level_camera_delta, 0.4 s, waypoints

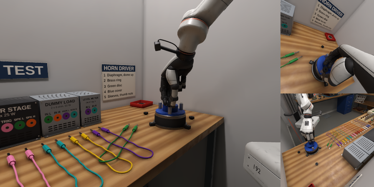R 124 123 632, 1 100 0, -17 1 99, 31, tips 21 40 176, 34 93 178, 9 91 177, -14 57 94, -30 56 84. Base. Camera 1038, 0 14 99, 100 0 0

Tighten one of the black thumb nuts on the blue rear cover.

R500500500500500501490t500508500i500492500m500496500r500500499l500500500 B500500500
